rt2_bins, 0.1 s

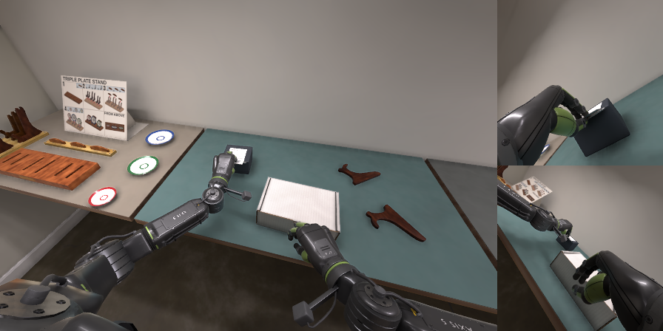R 384 -9 100, 41 29 -86, 71 50 50, 7, tips 15 36 124, 24 58 126, 6 58 126, -10 40 66, -22 39 59. L 650 280 86, 81 15 -57, -56 -10 -82, 0, tips 15 -40 124, 24 -52 126, 6 -52 124, -10 -40 62, -21 -40 55. Base. Camera 102 27 591, 71 24 -66, 32 -95 0

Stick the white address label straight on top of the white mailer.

0 128 128 128 128 128 128 235 128 128 128 128 128 128 128 128 128 128 128 128 128 128 128 126 128 140 128 128 128 255 128 128 128 128 128 128 128 128 128 128 128 127 128 128 128 128 128 128
